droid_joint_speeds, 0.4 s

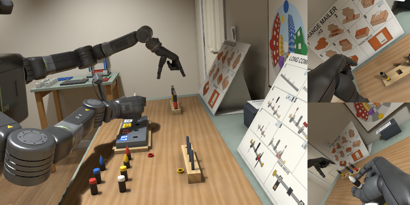R joints 71 34 -83 114 -3 -31 157, 493 91 114, 7 98 -17, 100 -7 0, 11, tips 15 29 124, 16 65 125, 6 44 74, -10 40 66, -21 39 60. L joints 96 53 -73 67 75 -70 12, 644 418 139, 0 0 -100, -100 0 0, 71, tips 16 12 123, 16 -104 124, 6 -44 74, -10 -40 66, -22 -39 60. Torso joints 232. Base. Camera 581 -996 371, -2 97 -24, 100 0 -10

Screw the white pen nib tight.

[0.00, 0.00, 0.00, 0.00, 0.00, 0.00, 0.00, 0.96, 0.000, 0.009, 0.000, 0.000, -0.015, 0.000, 0.000, 0.000, 0.000, 0.000, 0.000, 0.000, 0.000, 0.000, 0.000, 0.00, 0.00, 0.00, 0.00, 0.00, 0.00, 0.00, 0.26, 0.000, 0.000, 0.000, 0.000, 0.000, 0.000, 0.000, 0.000, 0.000, 0.000, 0.000, 0.000, 0.000, 0.000, 0.000, 0.000, 0.000, 0.000, 0.000]
